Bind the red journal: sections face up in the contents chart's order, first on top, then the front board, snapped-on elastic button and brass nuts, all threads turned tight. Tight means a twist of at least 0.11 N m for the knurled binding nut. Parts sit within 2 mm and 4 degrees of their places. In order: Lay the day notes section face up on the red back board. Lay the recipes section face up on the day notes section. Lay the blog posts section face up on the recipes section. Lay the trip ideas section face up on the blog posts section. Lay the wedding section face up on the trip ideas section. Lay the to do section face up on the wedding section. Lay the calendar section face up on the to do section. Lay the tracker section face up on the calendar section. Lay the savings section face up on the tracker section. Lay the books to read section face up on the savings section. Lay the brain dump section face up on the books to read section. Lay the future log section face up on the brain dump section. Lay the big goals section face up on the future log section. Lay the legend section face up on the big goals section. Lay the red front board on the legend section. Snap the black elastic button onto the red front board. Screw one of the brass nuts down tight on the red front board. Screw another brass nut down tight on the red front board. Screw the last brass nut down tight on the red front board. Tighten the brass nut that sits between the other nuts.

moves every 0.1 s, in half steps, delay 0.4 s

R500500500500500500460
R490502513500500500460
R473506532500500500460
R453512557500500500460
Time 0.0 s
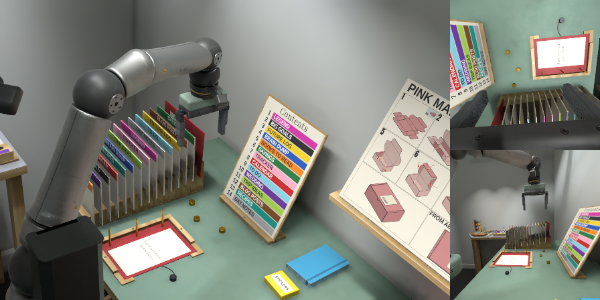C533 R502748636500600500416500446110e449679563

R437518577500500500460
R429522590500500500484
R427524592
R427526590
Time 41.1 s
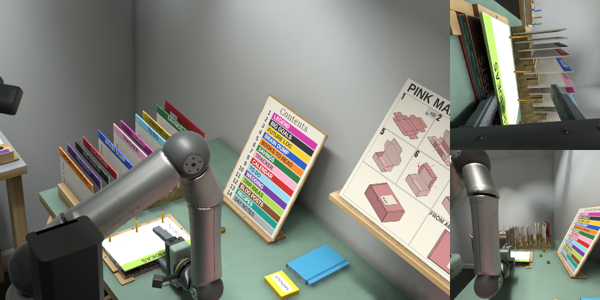C533 R476809608445514583493401512073e493712564

R474406514494474471500
R459412530492468462500
R450422537492464458500
R446432538493464456500
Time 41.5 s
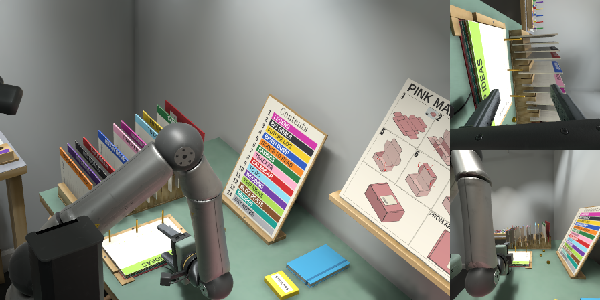C533 R480800602442519580485402512073e489705560

R445438540491462454500
R445446542491462454500
R446454546491462454500
R446462546491460454500
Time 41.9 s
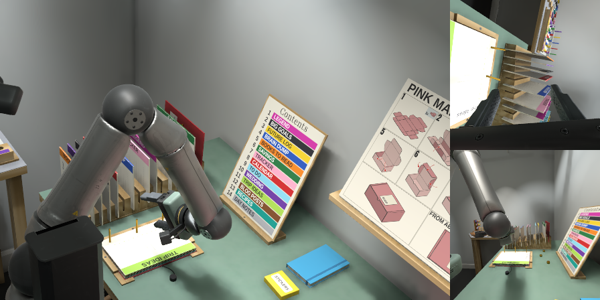C533 R470781608433542562454412510073e464683558

R446470548491460452500
R448476551491460452500
R445480552491460452500
R447486555491462452500
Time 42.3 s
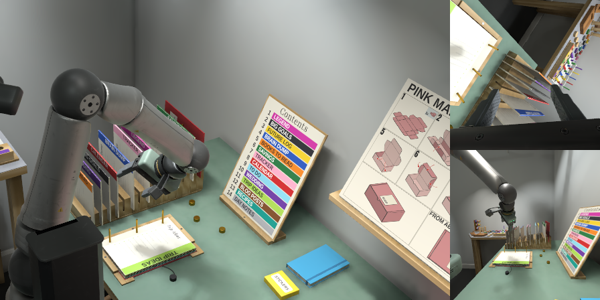C533 R458769618439569538425434498073e441673552

R446492559491462452500
R446500562491462454500
R443506568491464456500
R448512565492470462500
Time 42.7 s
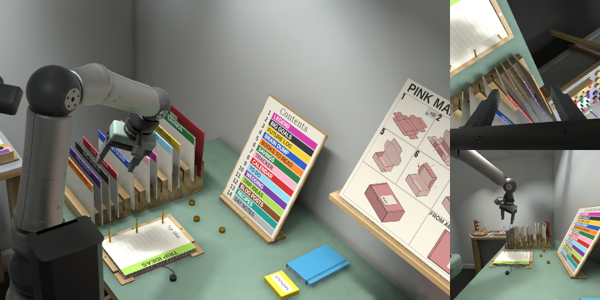C533 R446764629460590516410465475073e431671549

R459518554496480475500
R478516535498490488500
R492506515499496496500
hold
